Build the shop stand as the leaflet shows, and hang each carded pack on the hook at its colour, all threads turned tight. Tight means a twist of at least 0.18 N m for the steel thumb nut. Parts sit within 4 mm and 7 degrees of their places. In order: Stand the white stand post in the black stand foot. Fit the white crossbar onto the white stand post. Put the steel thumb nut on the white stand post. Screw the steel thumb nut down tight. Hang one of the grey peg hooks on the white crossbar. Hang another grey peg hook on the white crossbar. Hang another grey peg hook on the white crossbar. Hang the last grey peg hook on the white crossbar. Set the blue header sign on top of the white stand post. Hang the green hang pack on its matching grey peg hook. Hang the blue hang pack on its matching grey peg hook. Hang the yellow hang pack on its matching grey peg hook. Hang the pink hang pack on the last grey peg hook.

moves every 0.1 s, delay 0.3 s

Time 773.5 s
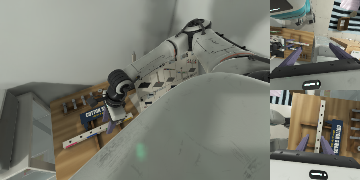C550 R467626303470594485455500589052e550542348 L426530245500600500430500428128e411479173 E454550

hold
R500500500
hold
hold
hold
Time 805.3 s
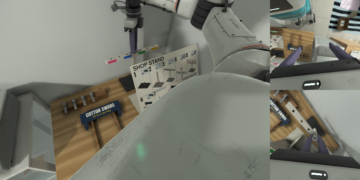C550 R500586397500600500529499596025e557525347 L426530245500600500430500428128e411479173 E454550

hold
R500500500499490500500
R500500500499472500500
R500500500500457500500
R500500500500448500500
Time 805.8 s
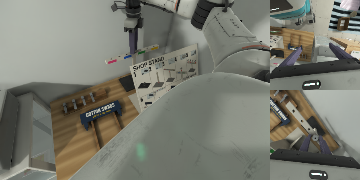C550 R500586396500600500524500597037e557525347 L426530245500600500430500428128e411479173 E454550

R501500500500443500500
R500500500500441500500e500499500
R500500500500441500500
R500500500500441500500
R500501500500441500500
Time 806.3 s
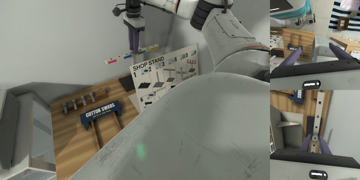C550 R500586396500600500434500575037e557526347 L426530245500600500430500428128e411479173 E454550

R500500500500441500500
R500500500500447500500
R500500500500456500500
R500500500500470499482e498498500
R500500500500487499500
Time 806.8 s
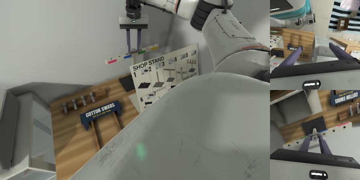C550 R500586396500600500402500478037e557526348 L426530245500600500430500428128e411479173 E454550

R500500500500497500500
hold
hold
hold
R500500500500510500500
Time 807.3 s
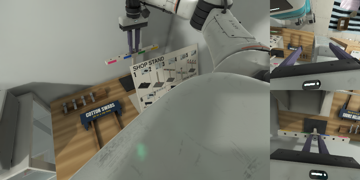C550 R500586396500600500412500453025e557526348 L426530245500600500430500428128e411479173 E454550

R500500500500528500500
R500500500500543500500
R500500500500552500500
R500500500500557500500e501497499
R500500499500559500500
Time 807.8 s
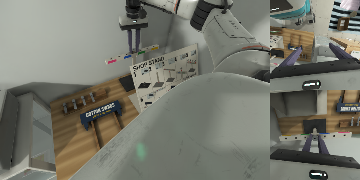C550 R500586396500600500401500488025e557526348 L426530245500600500430500428128e411479173 E454550

R500500499500559500500
R500500500500559500500
R500500500500559500500
R500500500500559500500
R500500500499553500500
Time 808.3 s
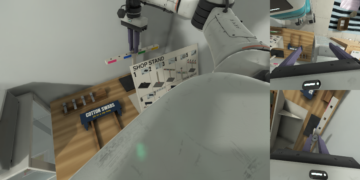C550 R500586396500600500443499582025e557525347 L426530245500600500430500428128e411479173 E454550

R500500500499544500500e499495499
R500500499500530500512
R500500499500514500500
hold
hold
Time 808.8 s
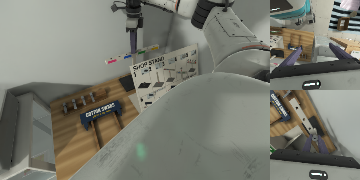C550 R500586396500600501526499596025e557524347 L426530245500600500430500428128e411479173 E454550

R500500500499490500500
R500500500500472500500
R500500500500457500500
R500500500500447500500
R499500500500443500500
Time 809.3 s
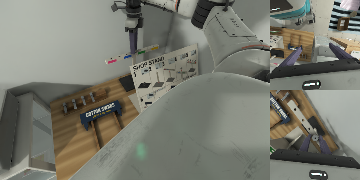C550 R500586396500600500511500599037e557525347 L426530245500600500430500428128e411479173 E454550

R500500500500441500500
R500500500500441500500
R501500500500441500500
R500500500500441499500
R500500500500442499500e500499499
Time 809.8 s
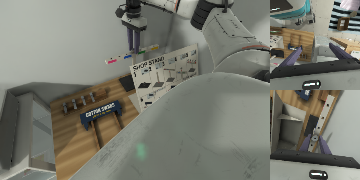C550 R500586396500600500419500559037e557526348 L426530245500600500430500428128e411479173 E454550

R500500499500447500500
R500500500500456500500
R500500500500470500482
R500500500500486500500
hold
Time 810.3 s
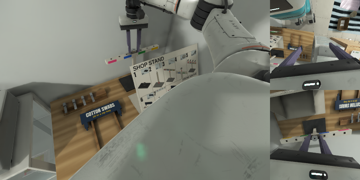C550 R500587396500600500407500464037e557526348 L426530245500600500430500428128e411479173 E454550

hold
hold
hold
R500500500500510500500
R500500500500528500500
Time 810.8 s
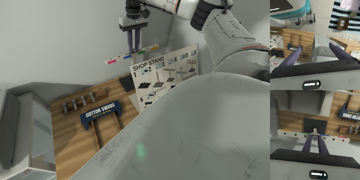C550 R500587396500600500412500453025e557526348 L426530245500600500430500428128e411479173 E454550

R500500500500543500500
R500500500500552500500e499496500
R500500500500557500500
R500500500500559500500
R500500500500559500500
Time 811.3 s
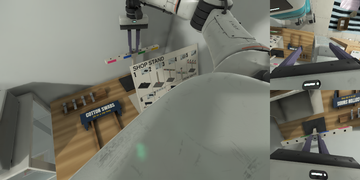C550 R500587396500600500400500508025e557526347 L426530245500600500430500428128e411479173 E454550

R500500500500559500500
R500500500500559500500
R500500499499559500500
R500500499499554500500e498496500
R500500499499544500500
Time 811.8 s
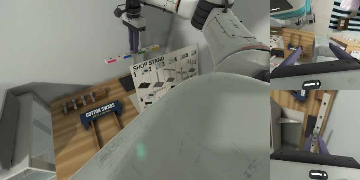C550 R500587396500600501462499593025e557526347 L426530245500600500430500428128e411479173 E454550

R500500499500530500500
hold
R500500500499503500500
R500500500
hold
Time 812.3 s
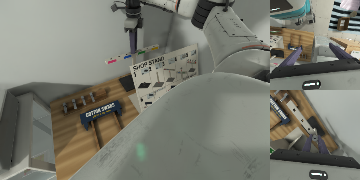C550 R500586396500600501529499596025e557525347 L426530245500600500430500428128e411479173 E454550

hold
hold
R500500499499500500512
hold
hold
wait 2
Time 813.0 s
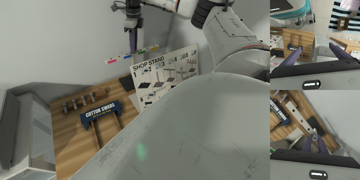C550 R500586396500600500529499596025e557525347 L426530245500600500430500428128e411479173 E454550

hold
R500500500500499500500
R500500500500485500500
R500500500500467500500
R501500500500454500500
R500500500500446500500
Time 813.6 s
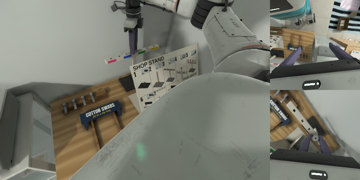C550 R500586396500600500526500597037e557525347 L426530245500600500430500428128e411479173 E454550

R500500500500442500500
R500500500500441500500
R500500500500441500500
R500500500500441500500
R501500500500441500500e500496500
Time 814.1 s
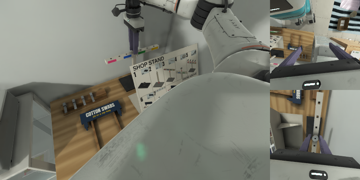C550 R500586396500600500438500578037e557526348 L426530245500600500430500428128e411479173 E454550

R500500500500442500500
R500499500500450500500
R500500500500460500482
R500500500500475499500
hold
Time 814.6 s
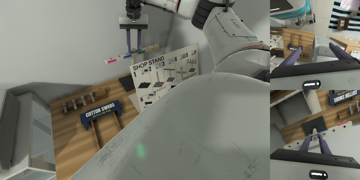C550 R500586396500600500402500482037e557525347 L426530245500600500430500428128e411479173 E454550

R500500500500498500500
hold
hold
R500500500500502500500
R500501500500515500500
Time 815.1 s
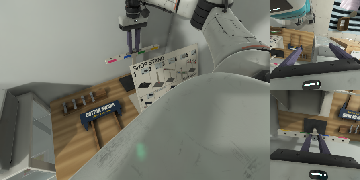C550 R500586396500600500412500453026e557525347 L426530245500600500430500428128e411479173 E454550

R500501500500533500500
R500501500500547500500
R500501500500554500500
R500501500500558500500
R500501500500559500500
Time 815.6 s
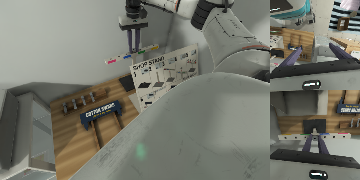C550 R500586396500600500401500484025e557526348 L426530245500600500430500428128e411479173 E454550

R500501500500559500500e499496500
R500501500499559500500
R500501500499559500500
R500501500499558500500
R500501499499551500500
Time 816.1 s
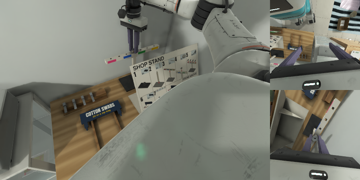C550 R500586396500600501440499580025e557525347 L426530245500600500430500428128e411479173 E454550

R500501499499541500512
R500501499499524500500
R500501499499509500500
hold
R500499500500499500500
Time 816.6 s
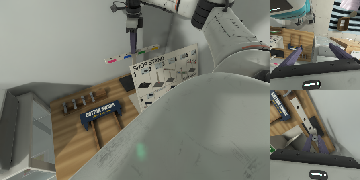C550 R500586396500600501526499597027e557525347 L426530245500600500430500428128e411479173 E454550

R500499500500485500500
R500499500500467500500
R500500500500453500500
R500501500500445500500
R500500500500442500500e500498500
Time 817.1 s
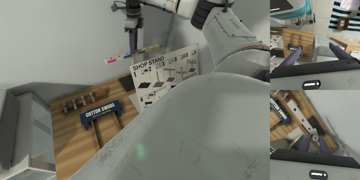C550 R500586396500600500514500599037e557525347 L426530245500600500430500428128e411479173 E454550

R500500500500442500500
R500500500500441500500
R500501500500441500500
R500500500500441500500
R500499500500442499500
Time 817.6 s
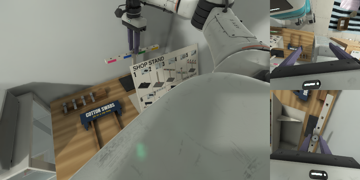C550 R500587396500600500422500563037e557526348 L426530245500600500430500428128e411479173 E454550

R500500500500449499500
R500500499500459500482
R500500500500476500500
R500500500500491500500
hold
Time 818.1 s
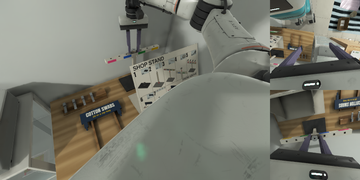C550 R500587396500600500406500466037e557527348 L426530245500600500430500428128e411479173 E454550

R500500500500501500500
R500500500500515500500e499495500
R500500500500533500500
R500500500500547500500
R500500500500555500500
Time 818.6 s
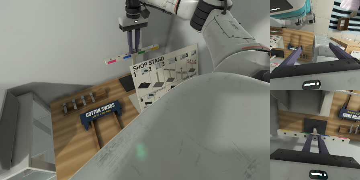C550 R500587396500600500410500456025e557526347 L426530245500600500430500428128e411479173 E454550

R500500500500558500500
R500500500500558500500
R500500500500559500500
R501500499499559500500
R501500499499559500500e499497500
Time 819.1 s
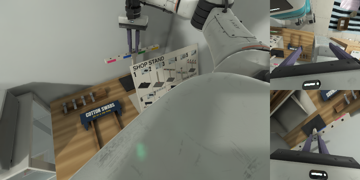C550 R500586396500600501411500546025e557526347 L426530245500600500430500428128e411479173 E454550

R500500499499558500500
R500500499499551500500
R500500499499541500500
R500500499499525500500
hold
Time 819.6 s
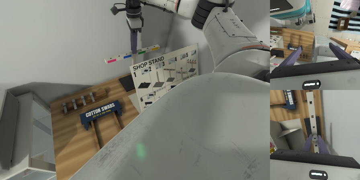C550 R500587396500600501499499600025e557525347 L426530245500600500430500428128e411479173 E454550

hold
hold
hold
hold
hold
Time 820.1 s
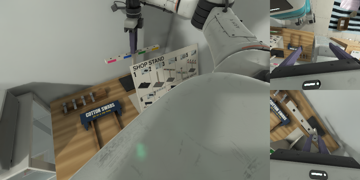C550 R500587396500600501529499596025e557525347 L426530245500600500430500428128e411479173 E454550

R500500499500500500512
hold
R500500500
hold
R500500500499495500500
R500500500499479500500
R500500500500461500500
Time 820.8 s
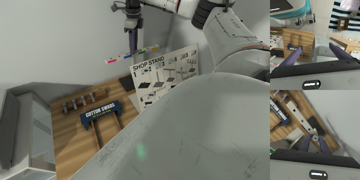C550 R500587396500600501529499596037e557525347 L426530245500600500430500428128e411479173 E454550

R500501500500449500500
R500501500500444500500
R500500500500442500500e500498500
R500499500500441500500
R500499500500441500500
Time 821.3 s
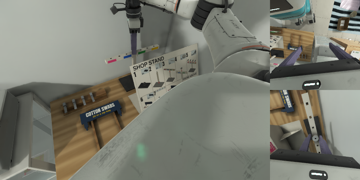C550 R500587396500600500468500595037e557526348 L426530245500600500430500428128e411479173 E454550

R500501500500441500500
R500501500500441500500
R500500500500444500500
R500499500500453499500
R500500500500466499482
